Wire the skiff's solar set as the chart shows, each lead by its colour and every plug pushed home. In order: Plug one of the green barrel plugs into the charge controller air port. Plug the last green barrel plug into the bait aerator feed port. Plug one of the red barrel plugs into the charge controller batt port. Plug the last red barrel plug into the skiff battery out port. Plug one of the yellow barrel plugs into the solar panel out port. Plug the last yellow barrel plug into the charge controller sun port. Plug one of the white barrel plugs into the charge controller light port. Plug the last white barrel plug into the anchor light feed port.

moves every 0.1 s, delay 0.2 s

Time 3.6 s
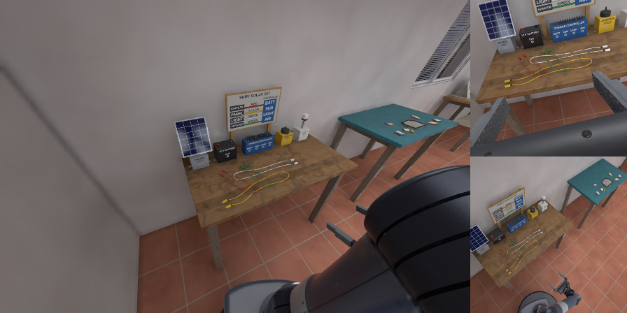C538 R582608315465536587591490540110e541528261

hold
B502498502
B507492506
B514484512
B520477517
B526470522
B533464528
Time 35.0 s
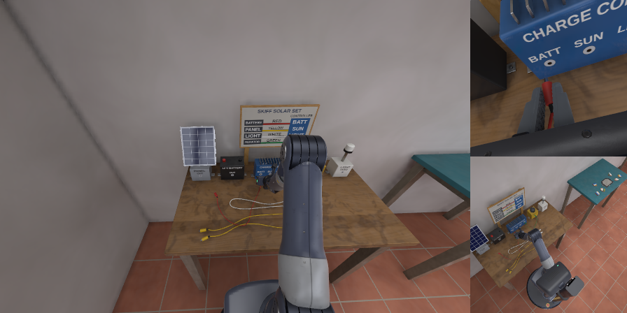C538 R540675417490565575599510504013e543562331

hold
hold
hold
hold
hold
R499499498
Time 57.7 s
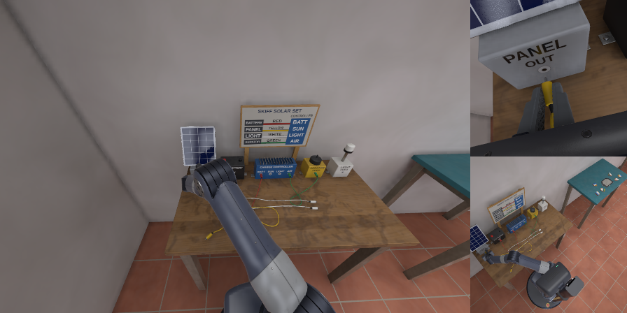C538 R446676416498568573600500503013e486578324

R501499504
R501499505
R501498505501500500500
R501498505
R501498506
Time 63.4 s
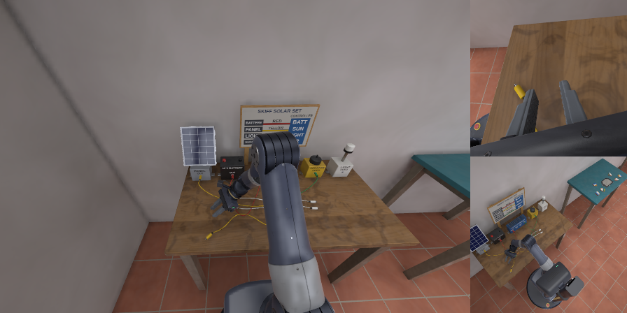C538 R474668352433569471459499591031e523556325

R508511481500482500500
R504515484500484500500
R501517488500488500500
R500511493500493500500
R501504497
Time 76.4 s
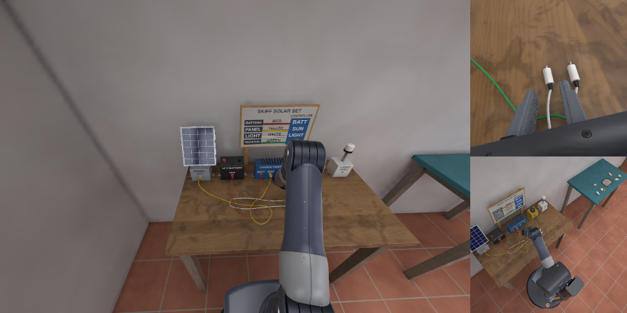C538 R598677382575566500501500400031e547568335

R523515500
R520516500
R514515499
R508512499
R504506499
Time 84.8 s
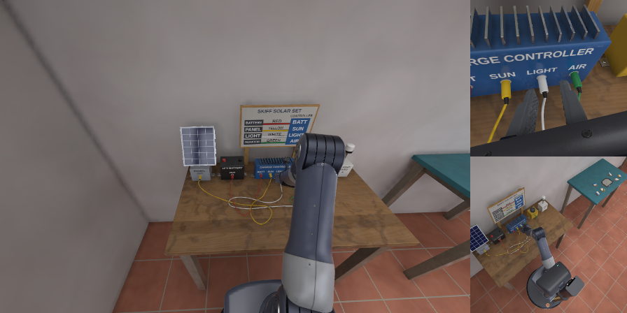C538 R570662414518562576595469503031e550554323

R501493491
hold
R500499499
R500499499
B500496500
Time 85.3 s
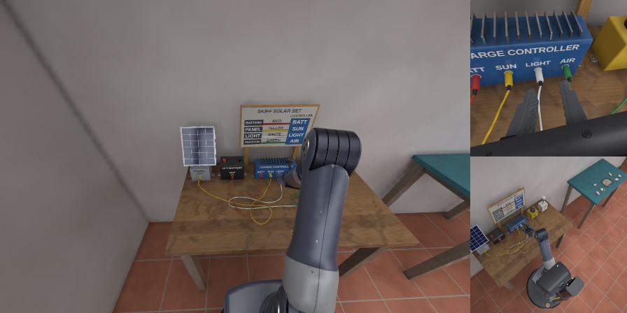C538 R571657408518562576595469503031e550550318

B499485500
B499470500
R503499499500500501500 B498457500
B498448499
B498445499
B498448500
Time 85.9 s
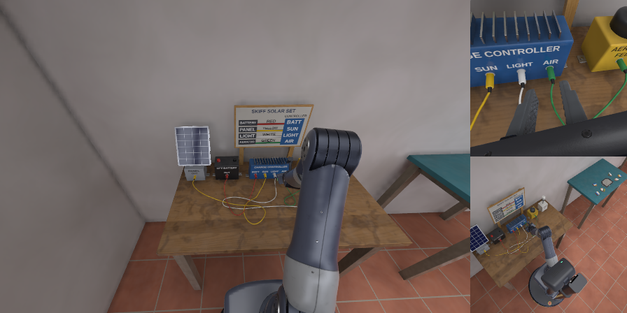C538 R571657408518563576595469503031e553549318

B498456500
B499468500
B500483500
hold
hold
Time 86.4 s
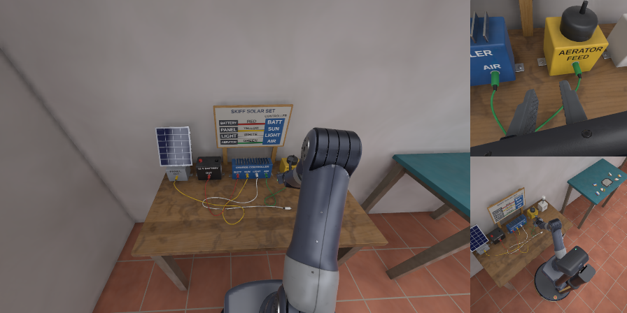C538 R570657408517563576595469503031e549550318

hold
hold
R498501495500501499500
R495502491500503499500
R494502488500508501500
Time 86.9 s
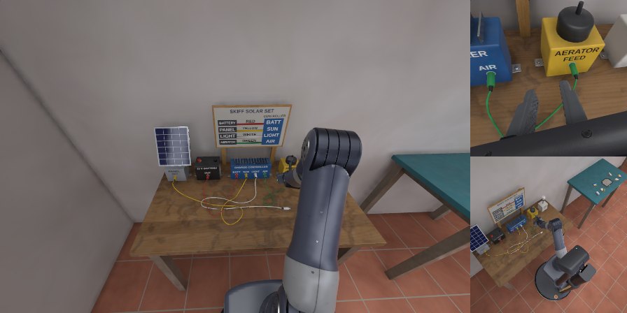C538 R571657408518562576595469503031e549549318

R494502487500512504500
R494503487501514505500
R495503487502516504500
R495503486501518504500
R495503485501519504500
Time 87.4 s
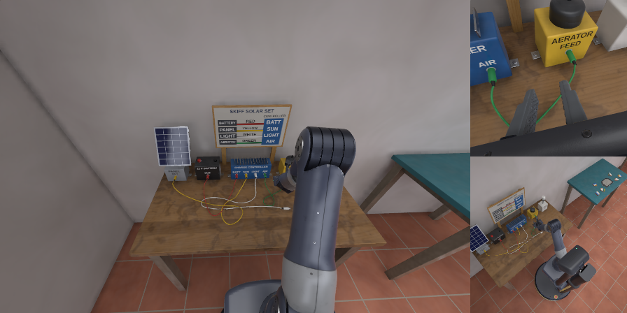C538 R567659402529563572595474485031e543548317

R495503484501519503500
R495504483500519503500
R495504484500519503500
R495504485501519503500
R494504484501519504500
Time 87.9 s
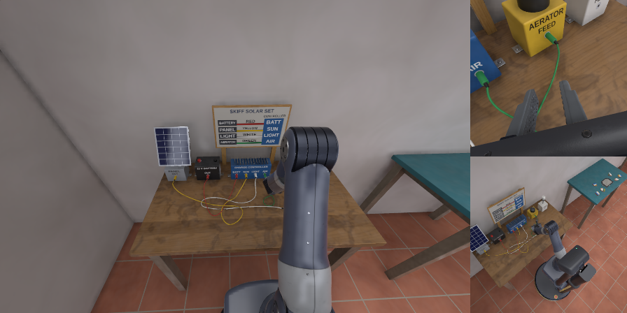C538 R564661394548565559585480452031e535548318

R494504484502519504500
R494504484502519503500
R494505484502519502500
R495505484502519502500
R495506485502518503500
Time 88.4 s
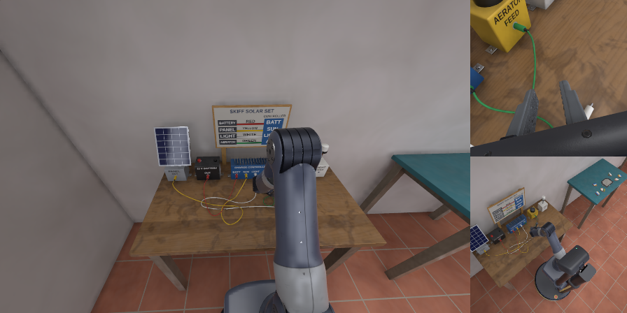C538 R561663385563566541564486424031e529550320

R495507485503518503500
R495508485503519502500
R496509485503519501500
R497511486503519501500
R499512488503518501500
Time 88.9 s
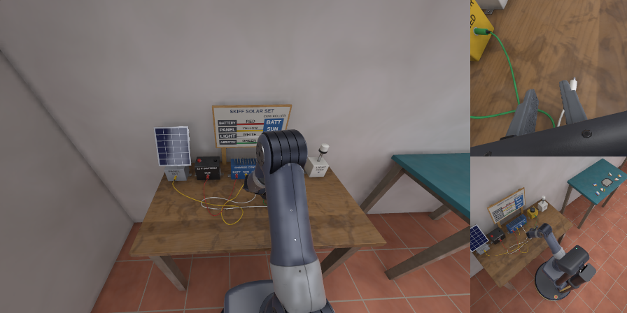C538 R558667377571568521534493406031e524554324

R500514491504518501500
R502516493503516501500
R504517495502513501500
R504511497
R502503498501502500500
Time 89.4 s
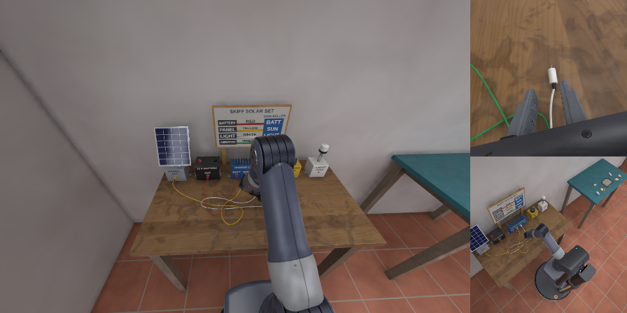C538 R557675372573568501503499400031e523562330

hold
hold
R511504500
R521509501
R524514500500499500500
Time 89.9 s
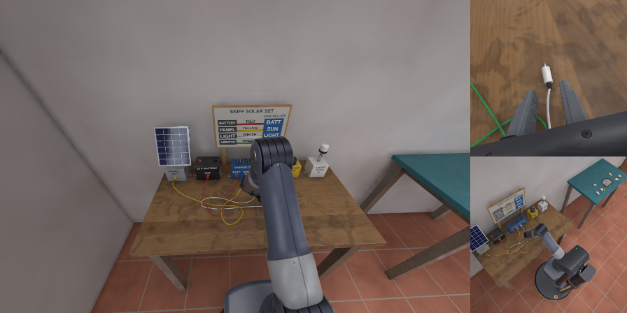C538 R558677372573568499499500400031e524563331

R520516500500499500500
R514515499
R508511500
R504506499
hold
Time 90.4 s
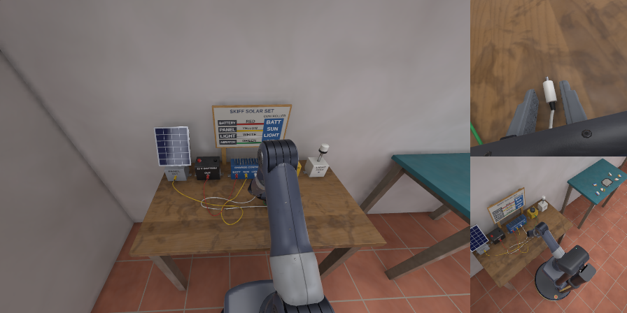C538 R568685372573568499499500400031e529569336

hold
R501500499500500500469
hold
hold
hold
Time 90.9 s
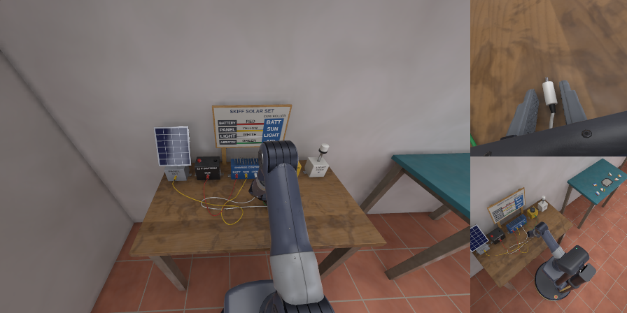C538 R569686372573568500500500400022e529569336

hold
hold
R501494499500498500500
R502483501500495500500
R506474504500491500500
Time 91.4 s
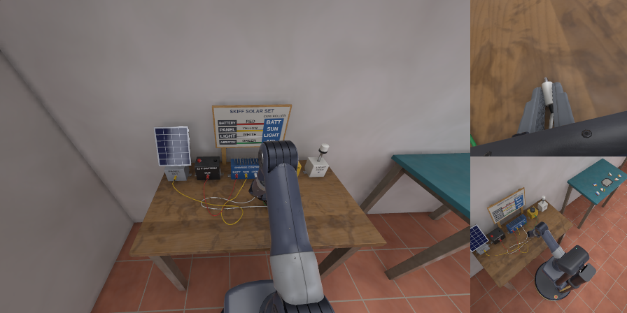C538 R569685372573568501501500400013e529568335

R510472506500486500500
R516474510500483500500
R522478513500482500500
R526482516500482500500
R529486517500482500500
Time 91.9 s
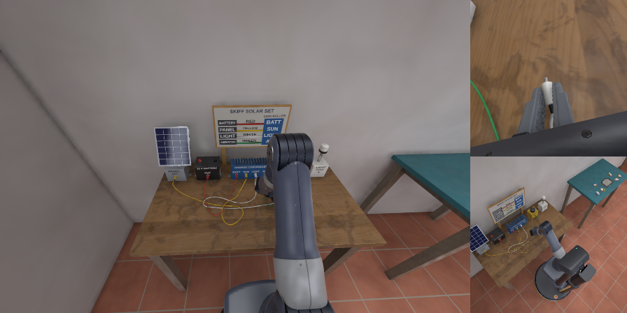C538 R576672377570568519527500404013e535556326

R532489518500482500500
R533492518499482500500
R534494519499482501500
R534496519499482501500
R534497520498482501500
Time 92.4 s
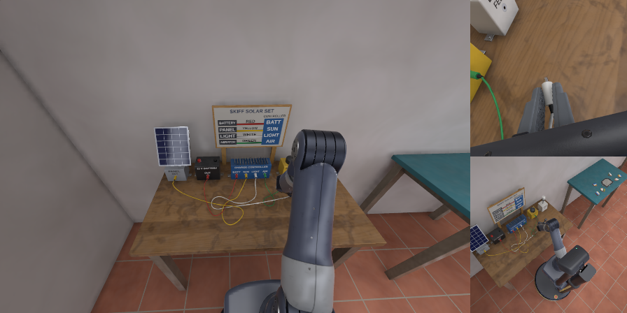C538 R593667387560569540557498418013e549553321

R534498520498482501500
R533499520499482501500
R533500519500482501500
R531501520501483502500
R530501521502483502500
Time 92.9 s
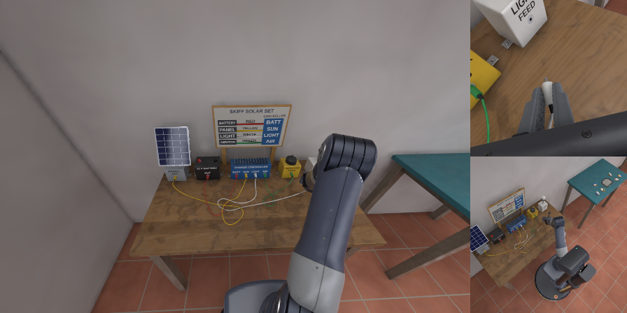C538 R611667398542572556582497442013e565556320

R529501521503482501500
R528502521504482500500
R525503521504483499500
R523505521503482499500
R519507521503482499500
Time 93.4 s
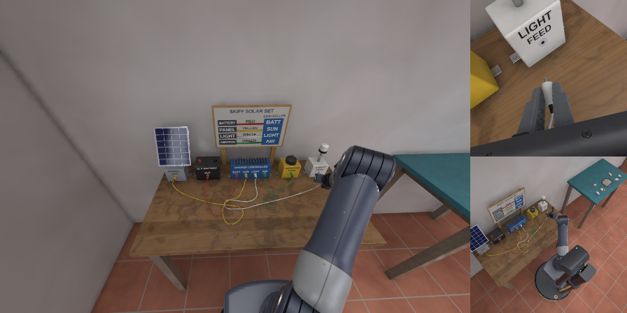C538 R627669410520569569596500472013e580567321

R516511521502483499500
R510513521501485499500
R505514519500489500500
R501511513500493500500
R500505505500497500500
